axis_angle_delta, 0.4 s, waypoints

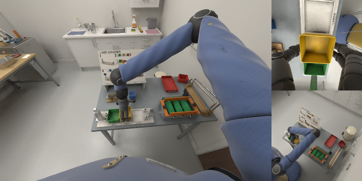R 483 125 91, 0 0 -100, -98 -19 0, 95, tips 0 -59 177, 15 58 178, -15 58 178. Base. Head 6 48. Camera 136 5 745, 67 7 -74, 10 -100 0

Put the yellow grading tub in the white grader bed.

position: 0.0 0.0 -1.0; rotation: 0.54 -0.68 0.49 0.2; gripper: 8.0; thumb: 0.0 1.7 -0.1; index: 0.0 -1.4 0.0; middle: 0.0 -1.3 0.0
head: -0.1 0.0
